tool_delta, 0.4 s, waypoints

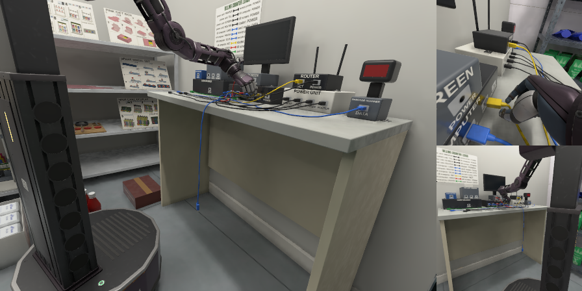R 156 51 912, 46 85 25, 48 0 -88, 6, tips 13 26 105, 13 53 105, 6 36 62, -9 34 56, -18 33 50. Base. Camera 939, 2 31 95, 100 -6 0

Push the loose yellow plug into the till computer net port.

R506496503500500500494t502518495i503483495m500500498r500500498l501500499 B500500500
